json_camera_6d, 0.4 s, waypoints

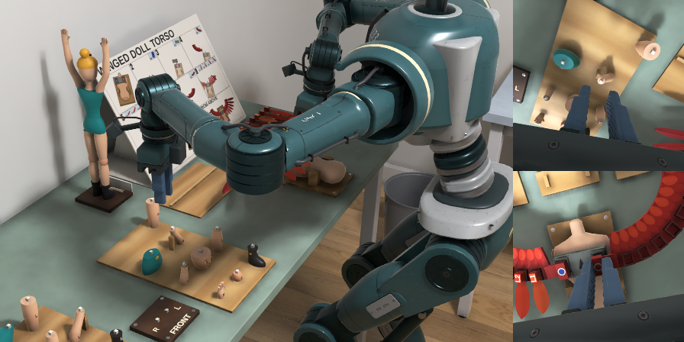R 117 -82 1755, -14 81 57, 48 -45 76, 11. L -177 42 1453, -1 86 51, 29 -48 83, 22. Base. Camera 909, 1 -86 -50
{"right": {"position": [0.117, -0.082, 1.755], "rotation": [-0.867, -0.381, 0.321, 0.477, -0.448, 0.756], "gripper": 0.011}, "left": {"position": [-0.177, 0.042, 1.453], "rotation": [-0.958, -0.151, 0.243, 0.286, -0.485, 0.826], "gripper": 0.022}, "base": [0.000, 0.000, 0.000]}

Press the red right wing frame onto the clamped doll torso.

{"right": {"position": [0.117, -0.075, 1.759], "rotation": [-0.867, -0.382, 0.320, 0.477, -0.448, 0.756], "gripper": 0.000}, "left": {"position": [-0.177, 0.042, 1.453], "rotation": [-0.958, -0.152, 0.242, 0.286, -0.487, 0.826], "gripper": 0.022}, "base": [0.000, 0.000, 0.000]}
